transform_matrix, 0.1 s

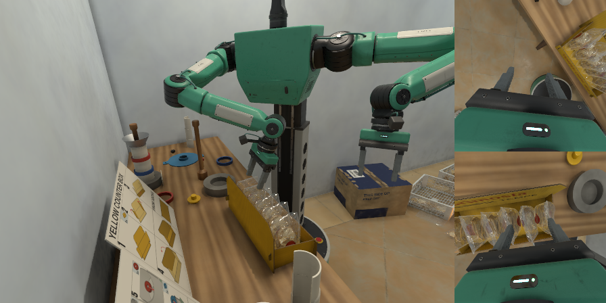R 439 70 163, 17 -29 -94, -58 -80 14, 74. L 415 440 257, 30 1 -95, 5 -100 0, 69. Base. Camera 1131 438 621, -75 -52 -40, -54 84 -8
right matrix: 0.795 -0.582 0.169 0.439 -0.524 -0.800 -0.291 0.070 0.305 0.143 -0.941 0.163; gripper: 0.074
left matrix: 0.953 0.048 0.298 0.415 0.046 -0.999 0.014 0.440 0.298 0.000 -0.954 0.257; gripper: 0.069
base: 0.000 0.000 0.000

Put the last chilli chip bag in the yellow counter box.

right matrix: 0.777 -0.588 0.225 0.421 -0.539 -0.806 -0.247 0.083 0.326 0.071 -0.943 0.214; gripper: 0.085
left matrix: 0.953 0.048 0.299 0.415 0.046 -0.999 0.015 0.440 0.299 0.000 -0.954 0.257
